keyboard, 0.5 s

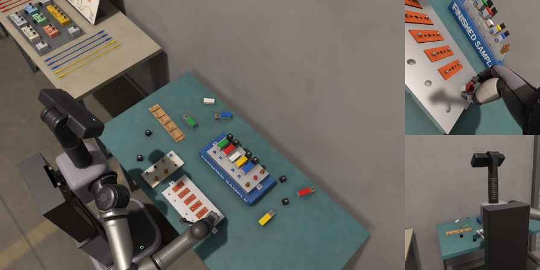R 82 1426 397, 1 100 0, 63 -1 78, 7, tips 13 25 104, 13 53 105, 5 38 52, -9 36 47. Base. Camera 2323, 3 86 51, 100 -4 0

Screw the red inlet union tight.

> k1 q20 z5 thumb -3 -22 6 index -4 22 7
